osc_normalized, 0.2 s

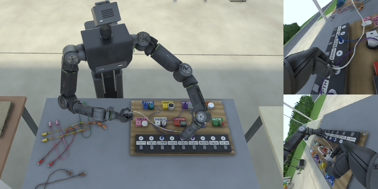R 385 51 208, -46 88 -11, 75 33 -57, 3, tips 15 28 90, 15 48 91, 6 38 53, -8 36 47, -18 35 43. L 565 330 70, -12 -4 -99, -37 93 1, 3, tips 12 -28 105, 13 -49 106, 5 -38 53, -9 -35 47, -18 -35 43. Base. Camera 1162 -169 1436, -57 21 -79, 31 95 3

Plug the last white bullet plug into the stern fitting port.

[0.000, 0.000, 0.000, 0.000, 0.000, 0.000, 1.00, 0.000, 0.000, 0.000, 0.000, 0.000, 0.000, 0.000, 0.000, 0.000, 0.000, 0.000, 0.000, 0.000, 0.000, 0.000, -0.004, 0.001, -0.014, 0.000, 0.000, 0.000, 1.00, 0.000, 0.000, 0.000, 0.000, 0.000, 0.000, 0.000, 0.000, 0.000, 0.000, 0.000, 0.000, 0.000, 0.000, 0.000, 0.000, 0.000, 0.000]
